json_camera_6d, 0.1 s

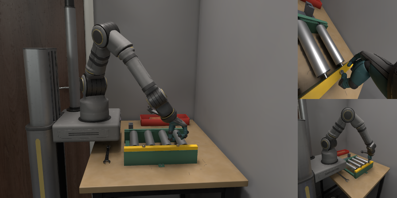R 118 171 976, -1 98 21, 91 -8 40, 14, tips 14 21 91, 14 58 91, 6 37 62. Base. Camera 465, 1 -98 -21
{"arm": {"position": [0.118, 0.171, 0.976], "rotation": [-0.409, -0.197, 0.891, 0.912, -0.075, 0.402], "gripper": 0.014, "thumb": [0.014, 0.021, 0.091], "index": [0.014, 0.058, 0.091], "middle": [0.006, 0.037, 0.062]}, "base": [0.000, 0.000, 0.000]}

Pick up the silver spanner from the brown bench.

{"arm": {"position": [0.102, 0.156, 0.977], "rotation": [-0.643, -0.218, 0.734, 0.764, -0.110, 0.636], "gripper": 0.014, "thumb": [0.014, 0.021, 0.091], "index": [0.014, 0.058, 0.092], "middle": [0.006, 0.037, 0.062]}, "base": [0.000, 0.000, 0.000]}
